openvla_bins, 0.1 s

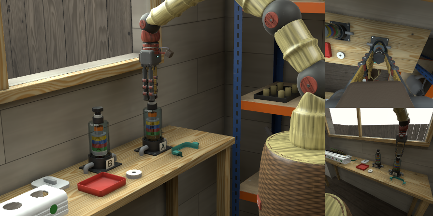R -41 -54 2066, 2 97 24, 42 -23 88, 37. Base. Camera 695, -2 -97 -25

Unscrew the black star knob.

128 128 128 127 84 116 52 128 128 128
